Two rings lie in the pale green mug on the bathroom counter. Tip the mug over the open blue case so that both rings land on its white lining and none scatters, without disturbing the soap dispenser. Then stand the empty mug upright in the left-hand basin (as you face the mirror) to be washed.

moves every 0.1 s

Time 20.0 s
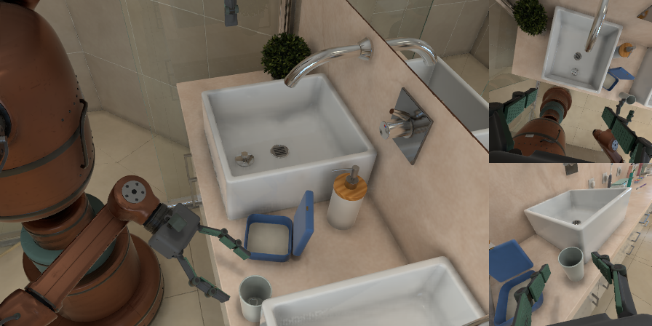C547 R492693350576554464458498409096e387669305 L488601460500600500524500403138e410560496

hold
hold
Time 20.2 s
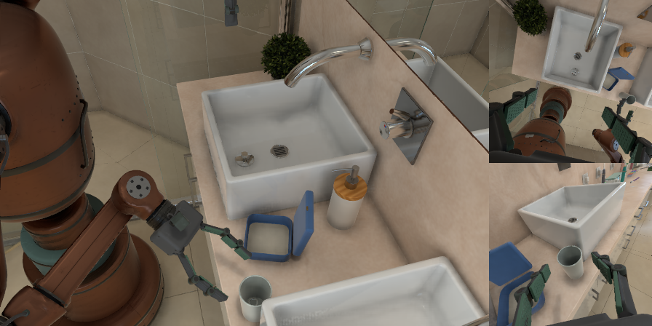C547 R492693351573557462454500411096e390672307 L488601460500600500524500403138e410560496

hold
hold
hold
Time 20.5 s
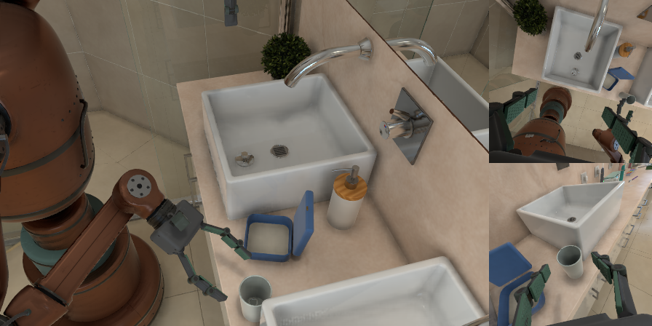C547 R492693351573557462453500412096e391672307 L488601460500600500524500403138e410560496

hold
R501500500
R503505499
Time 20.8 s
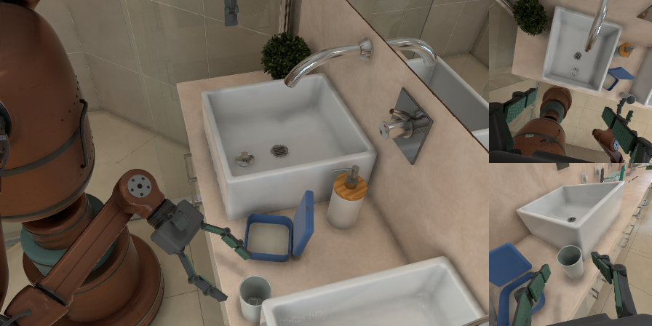C547 R492693350573557462453500412096e391672307 L488601460500600500524500403138e410560496

R507511498
R513521496
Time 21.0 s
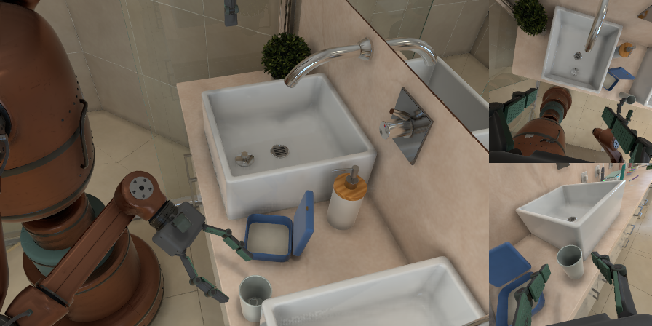C547 R493694350573557462453500412096e391672307 L488601460500600500524500403138e410560496

R518530494
R521536492
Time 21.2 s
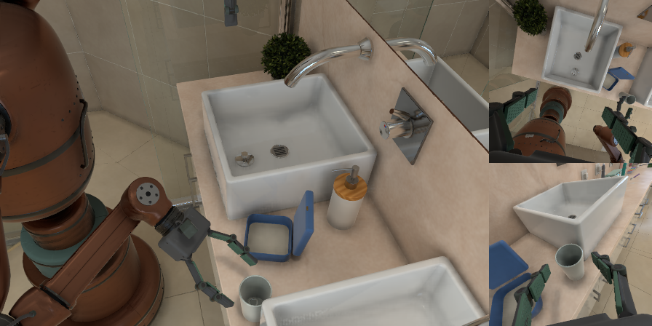C547 R496699349572557462453500412096e391674308 L488601460500600500524500403138e410560496

R522538491
R520537491
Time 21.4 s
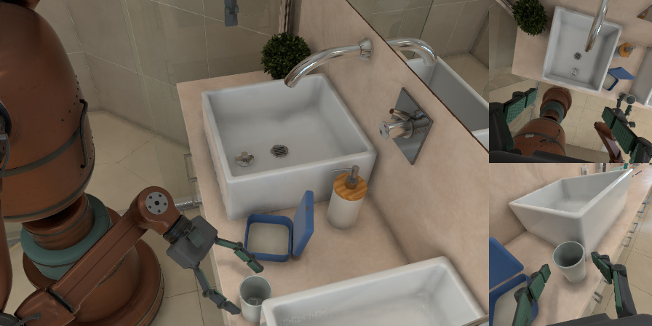C547 R500705348572557461453500412096e391675309 L488601460500600500524500403138e410560496

R518532491
R514525493
